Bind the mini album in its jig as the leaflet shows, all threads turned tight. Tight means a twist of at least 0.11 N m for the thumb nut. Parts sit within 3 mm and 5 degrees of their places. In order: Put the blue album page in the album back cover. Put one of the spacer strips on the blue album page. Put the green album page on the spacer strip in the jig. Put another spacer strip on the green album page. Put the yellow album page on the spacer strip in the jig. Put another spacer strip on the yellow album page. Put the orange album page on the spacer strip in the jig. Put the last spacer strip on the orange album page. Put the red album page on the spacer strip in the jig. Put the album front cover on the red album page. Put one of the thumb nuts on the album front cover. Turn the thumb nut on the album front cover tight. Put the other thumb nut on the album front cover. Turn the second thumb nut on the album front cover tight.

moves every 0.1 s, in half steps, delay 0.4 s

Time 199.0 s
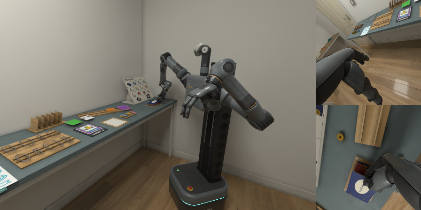C516 R500604669433541439525591533000t517538623i524554625m506553624r486543556e518493635 L544553414499600500595501531096t517513622i529394623m506393625r482393621e631567434

R506496519517494477500t500490501i501509501m500511501r500497506
R510498526515492481500t500493501m500508501r500498507
R511498525514490485500r500499506
R515484516513494488500r500500504e493500477
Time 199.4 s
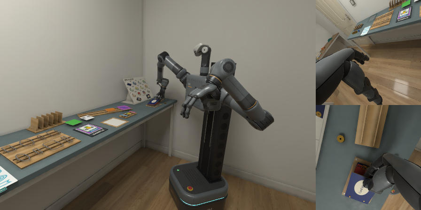C516 R499602669440554442538584539004t517536622i524557624m506556623r486543556e513492627 L544554413499600500595501531096t517513622i529394623m506393625r482393621e631567434

R518468505510498491500i500501500r500500503
R519460497509500492500
R519460497509500492500
R516466499507500493500
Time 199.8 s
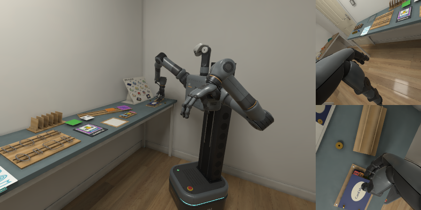C516 R502602675452569446546572552021t517528624i525565625m506566625r487540565e507495619 L544553414499600500595501531096t517513622i529394623m506393625r482393621e631567434

R511476501506500495500
R506486500
hold
hold
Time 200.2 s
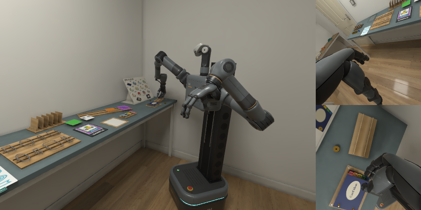C516 R506594675456575451550566556021t517528624i525565625m506566625r487540567e507492610 L544554413499600500595501531096t517513622i529394623m506393625r482393621e631567434

hold
R500498500e504494502 L500496500
R500486500e504484502 L500486500e500488500
R501472499e500472500 L500474500e500474500
R500460500e500460500 L500460500e500460500
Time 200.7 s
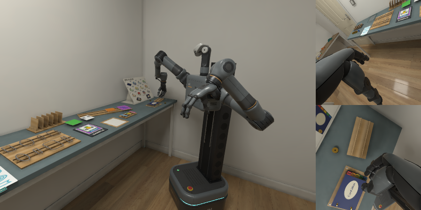C516 R507592675457577452551564557021t517528624i525566625m506566625r487540567e507492608 L544554413499600500595501531096t517513622i529394623m506393625r482393621e631567434

R501452501e500456497 L500450500e499454499
R501448501e502454496 L500446500e497452497
R500454500e500458497 L500454500e499456499
R500460500e500460500 L500460500e500460500
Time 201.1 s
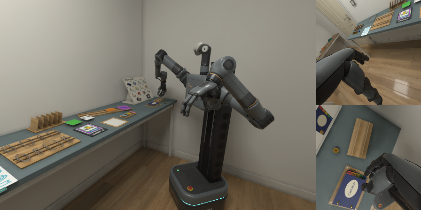C516 R507588675457576452551564557021t517528624i525566625m506566625r487540567e507489608 L544550413499600500595501531096t517513622i529394623m506393625r482393621e631564434

R500460500e500460500 L500460500e501460501
R500460500e500458500 L501460501e501460501
R500460500e500458500 L501460501e501460501
R500458500e500458500 L500458500e500458500
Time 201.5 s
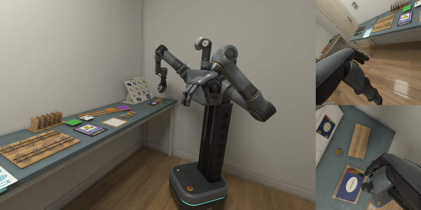C516 R507578675457577452551564557021t517528624i525566625m506566625r487540567e507479608 L544540413499600500595501531096t517513622i529394623m506393625r482393621e631554433

R500458500e500460500 L500458500e500458500
R500460500e500460500 L500460500e500460500
R500464500e500462503 L500466500e501464501
R500476500e498464507 L500476500e504470504
